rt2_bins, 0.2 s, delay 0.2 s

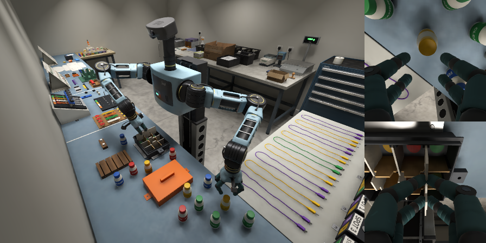R 259 -56 107, -31 -2 -95, 2 -100 1, 0, tips 19 -4 130, 19 8 130, -19 7 130, -19 -5 130. L 161 550 108, 0 0 -100, 71 -71 0, 41, tips 19 29 131, 19 -29 131, -19 -29 131, -19 29 131. Base. Camera 563 776 768, -49 -65 -57, -79 62 -3

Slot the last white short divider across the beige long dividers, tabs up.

0 128 128 121 128 128 128 255 128 128 128 128 128 128 128 128 128 128 128 128 128 128 128 128 128 128 160 128 128 128 128 128 128 128 128 128 128 128 128 128 128 128
